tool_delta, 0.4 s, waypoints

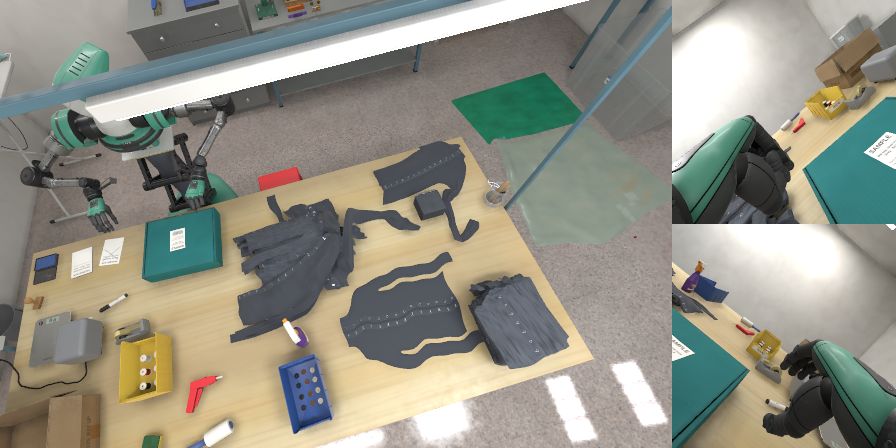R -1141 1231 635, 25 82 -52, 35 -58 -74, 63, tips 15 8 125, 21 85 125, 4 85 125, -12 86 121, -27 87 110. L -739 1214 687, -3 84 -55, 4 55 84, 0, tips 21 -44 80, 17 -47 124, 6 -43 74, -10 -41 66, -22 -39 60. Base. Camera 1450, -7 90 44, 100 8 0

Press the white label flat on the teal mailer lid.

done
